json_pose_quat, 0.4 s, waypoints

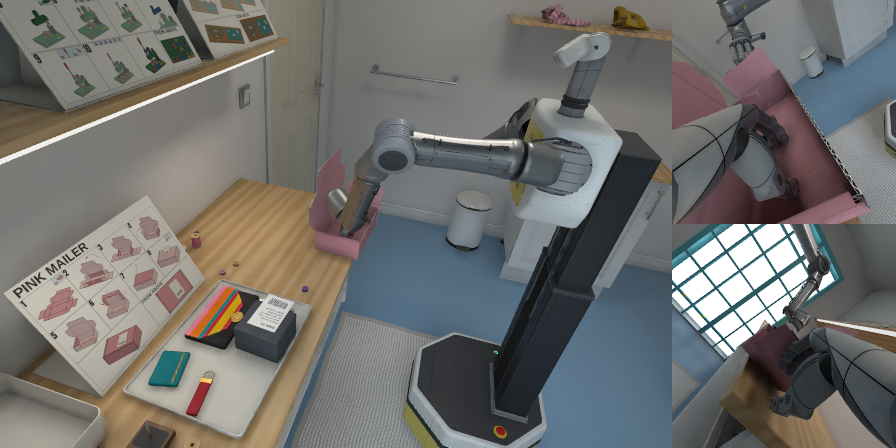R 605 -248 62, 31 55 -78, -10 83 55, 42, tips 14 22 134, 25 80 135, 6 80 135, -11 80 132. L 614 44 18, 0 -1 -100, 0 100 -1, 57, tips 13 -14 133, 25 -88 135, 6 -87 135, -11 -87 131. Base. Camera 378 1204 851, 20 -81 -55, -96 -28 7
{"right": {"position": [0.605, -0.248, 0.062], "rotation": [0.164, -0.002, 0.943, 0.290], "gripper": 0.042, "thumb": [0.014, 0.022, 0.134], "index": [0.025, 0.080, 0.135], "middle": [0.006, 0.080, 0.135], "ring": [-0.011, 0.080, 0.132]}, "left": {"position": [0.614, 0.044, 0.018], "rotation": [0.002, -0.001, 1.000, -0.004], "gripper": 0.057, "thumb": [0.013, -0.014, 0.133], "index": [0.025, -0.088, 0.135], "middle": [0.006, -0.087, 0.135], "ring": [-0.011, -0.087, 0.131]}, "base": [0.000, 0.000, 0.000]}

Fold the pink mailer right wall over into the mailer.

{"right": {"position": [0.616, -0.205, 0.083], "rotation": [0.164, -0.004, 0.938, 0.304], "index": [0.025, 0.079, 0.136], "middle": [0.006, 0.080, 0.136]}, "left": {"position": [0.613, 0.046, 0.007], "rotation": [0.001, -0.003, 1.000, 0.000], "gripper": 0.053, "thumb": [0.014, -0.018, 0.134], "index": [0.025, -0.089, 0.135], "middle": [0.006, -0.087, 0.136]}}
